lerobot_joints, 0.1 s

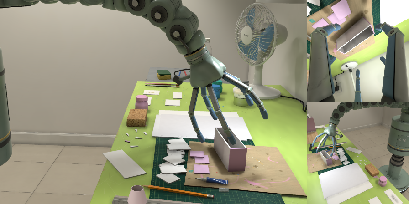R joints 49 29 6 3 14 18 -29, 509 -631 115, 40 -30 -87, 69 -52 50, 169, tips 0 -91 191, 86 -28 191, 53 73 191, -53 73 191, -86 -28 191. Torso joints 136. Camera -274 -1178 455, 64 71 -29, 74 -67 2
{"j1.pos": 48.6, "j2.pos": 28.8, "j3.pos": 6.1, "j4.pos": 2.9, "j5.pos": 13.6, "j6.pos": 18.3, "j7.pos": -29.2, "grip.pos": 93, "thumb_x.pos": 0.0, "thumb_y.pos": -91.0, "thumb_z.pos": 191.1, "index_x.pos": 86.1, "index_y.pos": -28.0, "index_z.pos": 191.1, "middle_x.pos": 53.3, "middle_y.pos": 73.4, "middle_z.pos": 191.2, "ring_x.pos": -53.4, "ring_y.pos": 73.4, "ring_z.pos": 191.1, "little_x.pos": -86.1, "little_y.pos": -28.0, "little_z.pos": 191.1, "t1.pos": 136.4}

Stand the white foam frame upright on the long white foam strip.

{"j1.pos": 48.6, "j2.pos": 28.4, "j3.pos": 6.1, "j4.pos": 3.0, "j5.pos": 13.3, "j6.pos": 18.5, "j7.pos": -29.0, "grip.pos": 93, "thumb_x.pos": 0.0, "thumb_y.pos": -90.9, "thumb_z.pos": 191.2, "index_x.pos": 86.3, "index_y.pos": -28.1, "index_z.pos": 191.0, "middle_x.pos": 53.6, "middle_y.pos": 73.6, "middle_z.pos": 191.1, "ring_x.pos": -53.6, "ring_y.pos": 73.6, "ring_z.pos": 191.1, "little_x.pos": -86.3, "little_y.pos": -28.1, "little_z.pos": 191.0, "t1.pos": 113.0}
